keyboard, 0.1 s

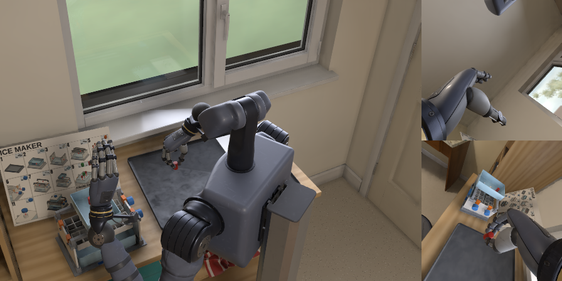R -88 1273 1401, 1 100 0, -95 1 -32, 8, tips 15 33 124, 24 55 126, 5 58 125, -10 42 56, -22 41 51. L -271 943 1068, -36 -47 81, -49 83 26, 96, tips 15 12 123, 21 -106 124, 4 -106 125, -13 -107 122, -28 -104 102. Base. Camera 1532, 2 64 77, 100 -3 0

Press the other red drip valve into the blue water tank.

R> a19 s16 x8
